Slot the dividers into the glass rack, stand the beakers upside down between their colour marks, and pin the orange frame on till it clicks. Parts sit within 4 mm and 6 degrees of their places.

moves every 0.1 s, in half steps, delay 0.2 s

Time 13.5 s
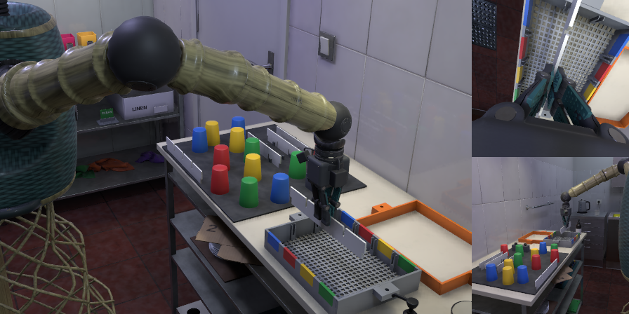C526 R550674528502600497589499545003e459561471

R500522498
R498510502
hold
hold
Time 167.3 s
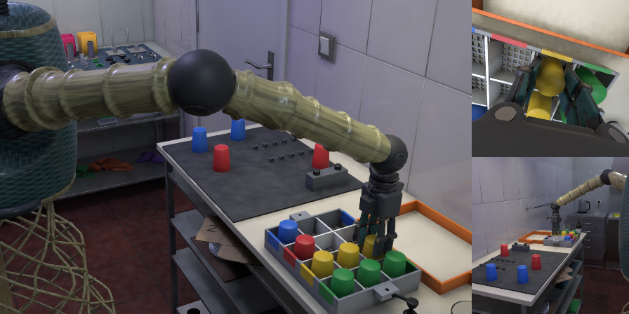C526 R578688531500600500545500411051e479577490

hold
hold
hold
R498474502
R498450504e490482490
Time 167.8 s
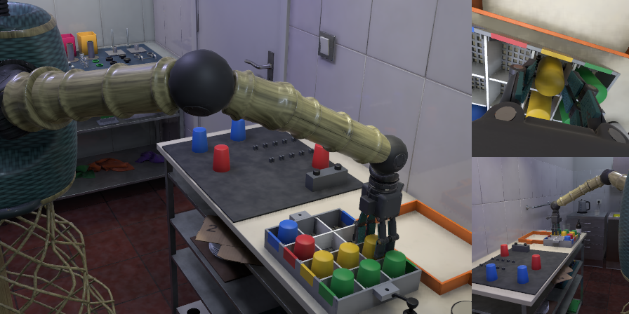C526 R578688531500600500545500411057e479577490

R499444516
R495454534
R495470564
R492482588e516482541
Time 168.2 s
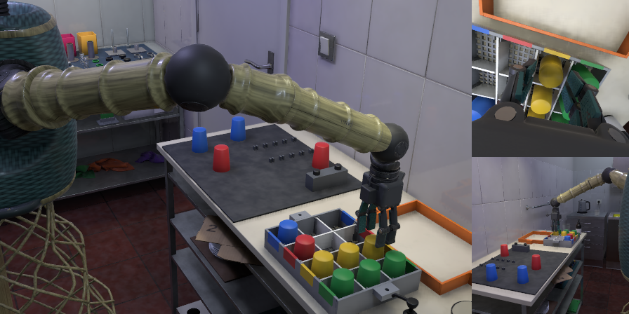C526 R578678534500600500545500411057e478572490

R488492603e520488549
R489496611500500500510e522488557
R491498614e525490563
R489500615e523492565
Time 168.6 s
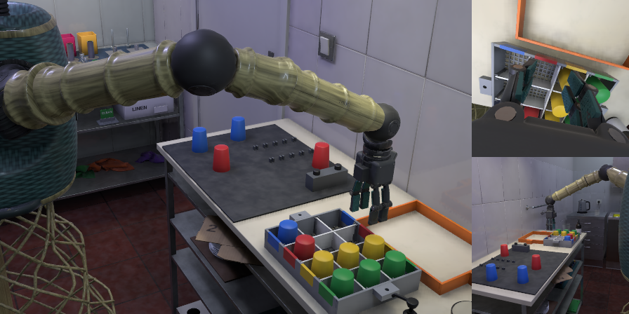C526 R576675556500600500545499411057e482569501

R489500613e521494565
R489498613e521496569
R489498613e519496571
R489500611e519498575
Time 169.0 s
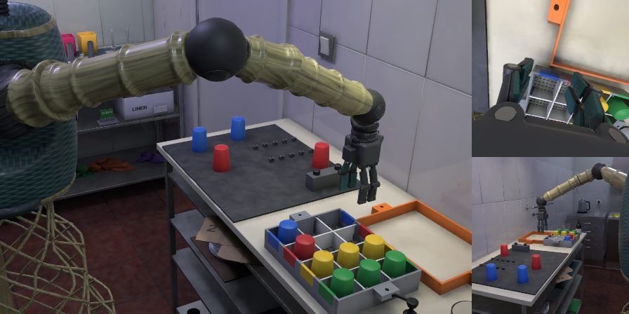C526 R574675578500600500545499411067e487567516

R489498613e517500575
R489500613e515504575
R489502611e513506578
R491500610e511508582
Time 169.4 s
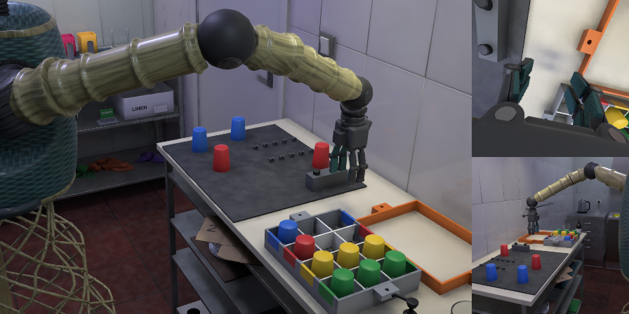C526 R572675606500600499545499411067e491567534

R491498612e507510582
R489500613e507516582
R489500613
R489500611
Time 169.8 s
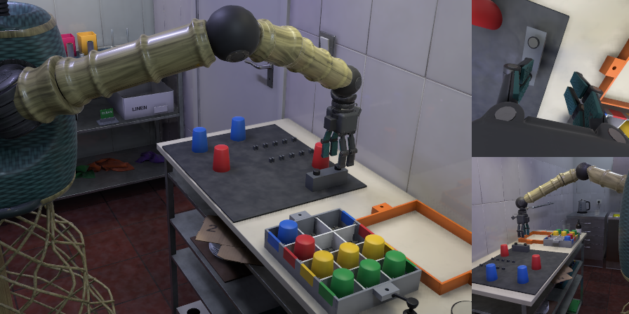C526 R570676627500600499545499411067e493570552

R488500607
R490498601e497524576
R492500584502500498500
R495502564
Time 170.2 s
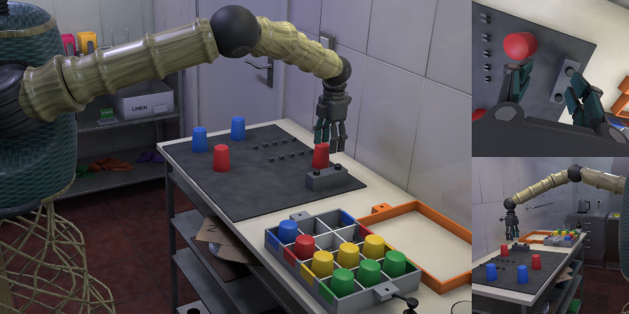C526 R568675652500600499545499411067e493574572

R496498542
R497498526
R499500512
R500500504
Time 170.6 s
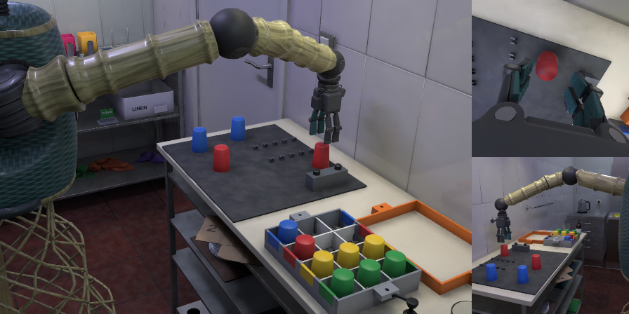C526 R567675665501600500545499411067e492577580

R500500500
hold
hold
hold
R500500498
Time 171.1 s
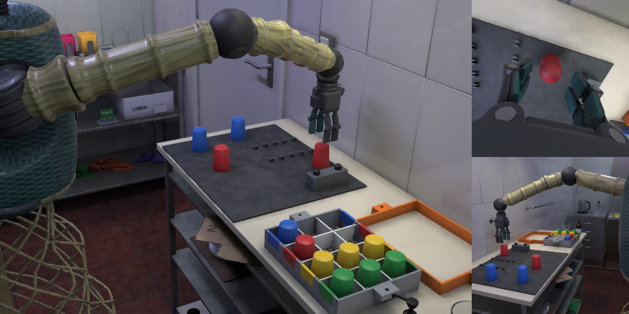C526 R567675665501600500545500411067e492577581

hold
R500500498
hold
hold
hold
